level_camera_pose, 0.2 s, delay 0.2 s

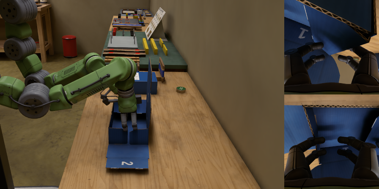R -24 535 872, 12 98 17, -5 -17 98, 28, tips 19 -22 131, 18 22 131, -18 22 131, -18 -22 131. L -14 525 1053, 71 71 2, -26 24 93, 38, tips 19 27 130, 18 -26 130, -18 -25 130, -18 25 130. Base. Camera 603, 2 42 91, 100 -4 0
R494634468512598517495483598028t500500500i500500500m500500500r500500500 L497631513571571502474524593038t500500500i500500500m500500500r500500500 B500500500

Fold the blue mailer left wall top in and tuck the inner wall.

R493637468510598520496481598030t500498502r500498502 L498636513570571502489509599027t500494499i500506499m500506498r500494498
